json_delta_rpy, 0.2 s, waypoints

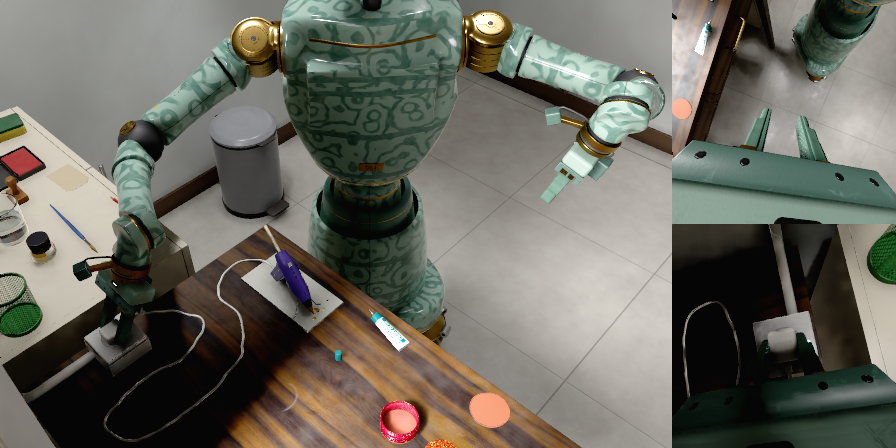R 632 -497 59, 34 -36 -87, -70 -71 1, 35. L 468 316 230, -14 -33 -93, -81 58 -9, 36. Camera 1386 -71 1040, -72 -1 -69, 1 100 -3

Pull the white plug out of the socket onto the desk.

{"right": {"position": {"x": 0.6, "y": 0.0, "z": 8.8}, "grip": 0.23}, "left": {"position": {"x": 0.3, "y": 0.0, "z": -0.1}}}
